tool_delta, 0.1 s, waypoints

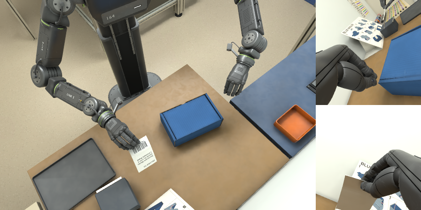R -118 747 264, 68 53 -50, 26 -82 -51, 0, tips 13 35 103, 17 43 105, 4 46 104, -10 48 101, -23 45 91. L 218 783 472, -19 93 -32, 47 37 80, 0, tips 12 -33 105, 18 -41 105, 3 -41 105, -11 -42 102, -23 -44 92. Base. Camera 938, -5 88 47, 100 6 0

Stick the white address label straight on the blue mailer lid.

R593485517502504497500t501509497i500491496m499498499r500500500l500500500 L500500500499499499500t500496499i500499500m500500500r500499500l500500500 B500500500
